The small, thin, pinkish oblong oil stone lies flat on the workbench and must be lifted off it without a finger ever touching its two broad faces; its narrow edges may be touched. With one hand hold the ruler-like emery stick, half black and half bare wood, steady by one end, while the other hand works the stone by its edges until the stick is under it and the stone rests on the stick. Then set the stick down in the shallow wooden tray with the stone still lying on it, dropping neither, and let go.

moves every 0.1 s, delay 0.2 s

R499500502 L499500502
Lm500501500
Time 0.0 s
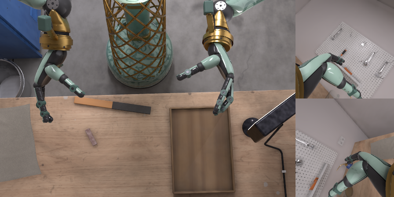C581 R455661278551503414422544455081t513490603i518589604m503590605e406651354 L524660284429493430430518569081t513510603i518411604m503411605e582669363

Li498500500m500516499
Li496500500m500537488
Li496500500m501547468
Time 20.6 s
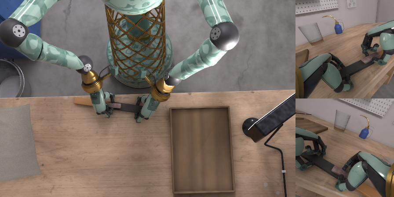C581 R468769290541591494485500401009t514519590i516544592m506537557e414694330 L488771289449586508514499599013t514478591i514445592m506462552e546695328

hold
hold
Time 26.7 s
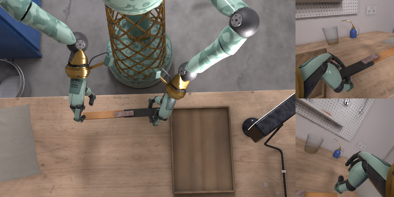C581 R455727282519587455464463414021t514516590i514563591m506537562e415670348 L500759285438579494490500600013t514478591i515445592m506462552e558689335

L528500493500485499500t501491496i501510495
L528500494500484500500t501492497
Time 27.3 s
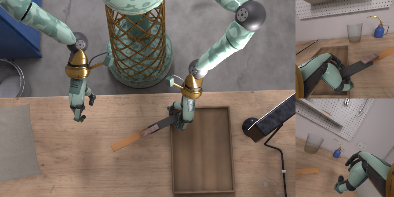C581 R456727282519587455464463414021t514516590i514563591m506537562e415670348 L519760279445579474457499590013t514478591i514445592m506462552e561687338

L527500495500484499500
L527500496501485499500t500491496i501510495
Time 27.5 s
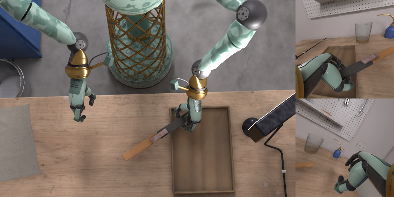C581 R456727282519587455464463414021t514516590i514563591m506537562e415670348 L525760277448579468447499585013t515479591i514445592m506462552e561686339

L527500497501485499500t500492497i501509496
L525500497500486499500t500491496i501510495
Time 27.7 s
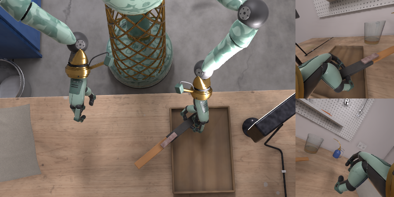C581 R456727282519587455464463414021t514516590i514563591m506537562e415669348 L531760276453580462437499577013t515478591i515445592m506462552e562686339

L522500498500487499500t500492497i502509496
L521500498500488499500
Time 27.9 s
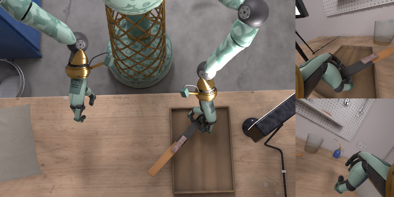C581 R456727282519587455464463414021t514516590i514563591m506537562e415669348 L538760274458580458428499570013t515478591i514445592m506462552e562685339

L518500499500490500500
L515500499500491500500
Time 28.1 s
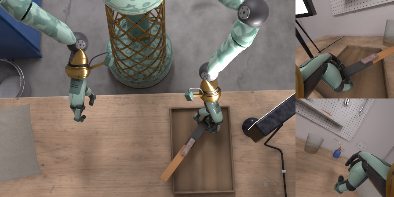C581 R456727282519587455464463414021t514516590i514563591m506537562e415669348 L543760274463581454422499562013t515478591i514445592m506462552e562685339

L512499499500493499500
L509500500500495499500
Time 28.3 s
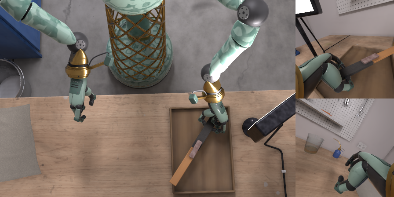C581 R456727282519587455464463414021t514516590i514563591m506537562e415669348 L547760273466581451417499556013t514478591i515445592m506462552e562685339

L505499501500497500500
hold
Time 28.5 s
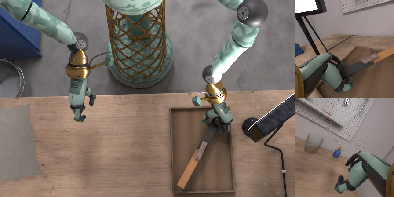C581 R456727282519587455464463414021t514516590i514563591m506537562e415669348 L550760272470581450414499551013t514478591i515445592m506462552e561685339

hold
hold
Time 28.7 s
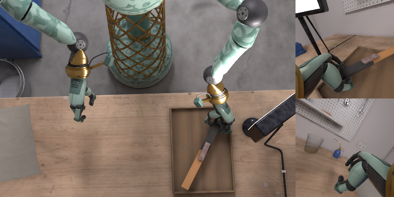C581 R456727282519587455464463414021t514516590i514563591m506537562e415669348 L552760272471581449413499549013t514478591i515445592m506462552e561685339

hold
hold
L499500501
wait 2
L499505502
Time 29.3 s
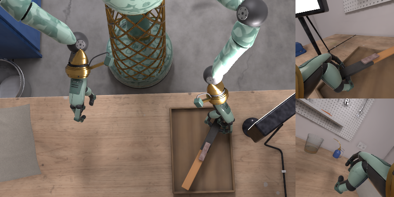C581 R456727282519587455464463414021t514516590i514563591m506537562e415669348 L552760272471581449413499549013t514478591i515445592m506462552e561685339

L500511502500501500500
L501514501
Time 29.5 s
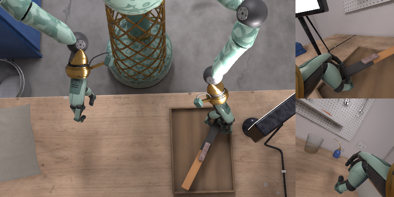C581 R456727282519587455464463414021t514516590i514563591m506537562e415669348 L552761272471581449413499549013t514478591i515445592m506462552e561685339

L500514501501501499500
L500513502502501498500
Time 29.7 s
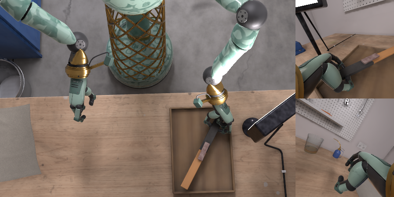C581 R456727282519587455464463414021t514516590i514563591m506537562e415669348 L552764272470581450413499550013t514478591i515445592m506462552e561687338

L499510502502500498500
L499507501502500499500
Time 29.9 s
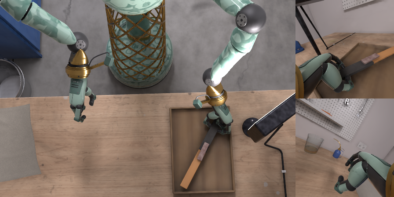C581 R456727282519587455464463414021t514516590i514563591m506537562e415669348 L552767272471582451414499550013t514478591i515445592m506462552e561689337

L500505501502500499500
L500502502
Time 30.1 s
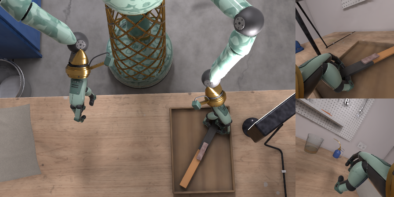C581 R456727282519587455464463414021t514516590i514563591m506537562e415669348 L552769272472583452414500550013t514478591i515445592m506462552e560690336

hold
hold
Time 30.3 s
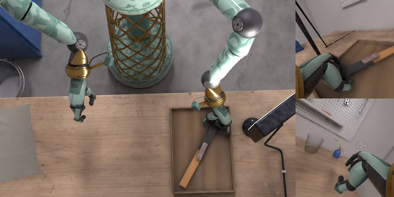C581 R455727282519587455464463414021t514516590i514563591m506537562e415669348 L552770272472584453414500550013t514478591i515445592m506462552e560691335

hold
Lt500496498i500505498
Lt499500500i500501500
Lt500502500i500499500
Lt500503500i500497500
Lt500504500i500496500
Lt499506501i499494500m500500502
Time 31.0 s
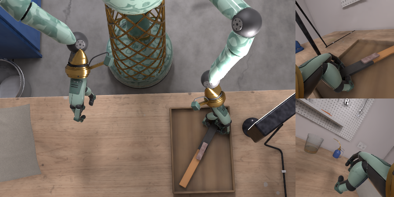C581 R455727282519587455464463414021t514516590i514563591m506537562e415670348 L552770272473584453414500550014t514479591i515444592m506462552e559691335

Lt499505500m500501507
Lm500501506
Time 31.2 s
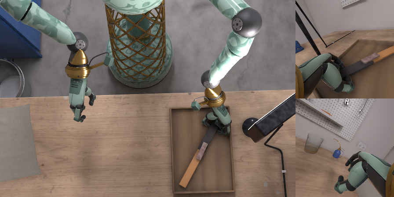C581 R455727282519587455464463414021t514516590i514563591m506537562e415670348 L552770272472584453414500550017t514481591i515442592m506462552e559691335

Lt498503499i499498500m499501509
Lt499499499m499499507
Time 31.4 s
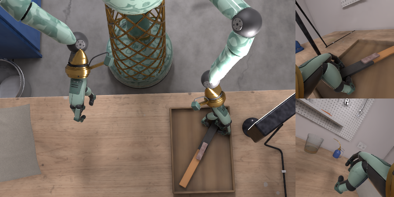C581 R456727282519587455464463414021t514516590i514563591m506537562e415669348 L552770272473584453414500550021t514484591i514439592m506462554e560691335

Lt500498500m499499507
Lm500499507
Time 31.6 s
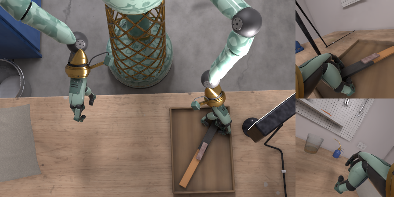C581 R455727282519587455464463414021t514516590i514563591m506537562e415670348 L552770272473584453414500550023t513486591i514438592m505463558e559691335

Li500501500
Lm500499505
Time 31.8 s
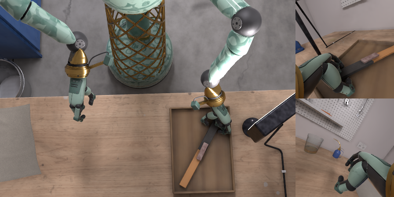C581 R455727282519587455464463414021t514516590i514563591m506537562e415670347 L552769273473584453414500550023t513485590i513437592m505463561e559691335

Lm500499504
L501499500
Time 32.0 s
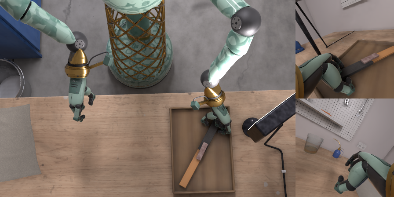C581 R455727282519587455464463414021t514516590i514563591m506537562e415670347 L551769273473584453414500550021t513484591i513437592m505464564e559691335

L501489501
L500478504499499498500m500499501
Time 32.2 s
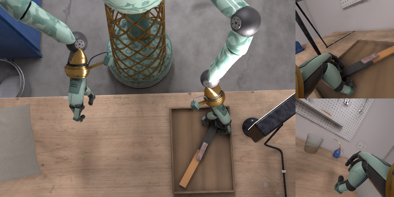C581 R455727282519587455464463414021t514516590i514563591m506537562e415670347 L551769272473584453414500550021t513484591i514438592m505464564e559691335

L497472511498496494500m500500497
L494471517497494491500m500501495
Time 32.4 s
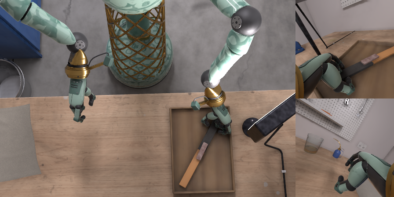C581 R455727282519587455464464414021t514516590i514563591m506537562e415670347 L552767272473584454414500550021t513484591i514438592m505463567e559689336

L493472521497493489500m500501496
L493474522497492488500
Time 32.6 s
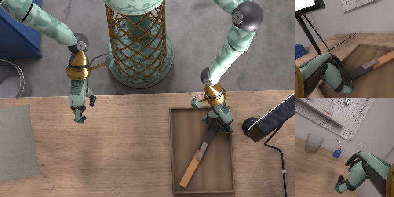C581 R456727282519587455464463414021t514516590i514563591m506537562e415669348 L552762274477585452412504548021t513484591i514438592m505463567e557684337

L494477520496492488500
L496480518497493489500e483490502
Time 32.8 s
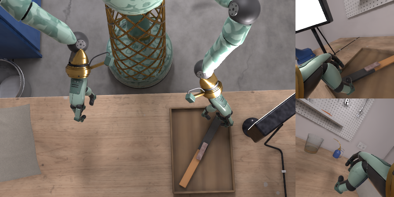C581 R456727282519587455464463414021t514516590i514563591m506537562e415669348 L551755278487585449411512543021t513484591i514438592m505464563e554678339

L497483516498494491500
L498488512498496494500
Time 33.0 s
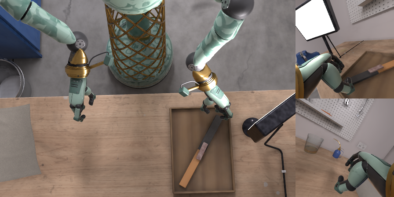C581 R455727282519587455464463414021t514516590i514563591m506537562e415669348 L550750282498584446410522537021t513484591i514438592m505464563e549675340

L499495507
hold
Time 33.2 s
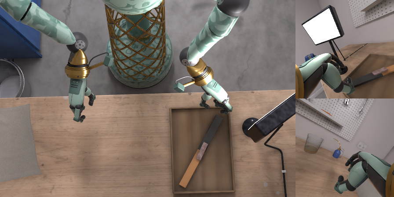C581 R455727282519587455464463414021t514516590i514563591m506537562e415669348 L549746286506583445410529533021t513484591i514438592m505464563e546672341

L500500501
hold
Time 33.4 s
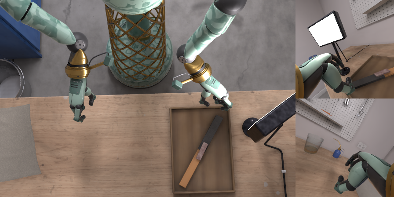C581 R455727282519587455464463414021t514516590i514563591m506537562e415669348 L549745287509582444410531531021t513484591i514438592m505464563e545672342

hold
hold
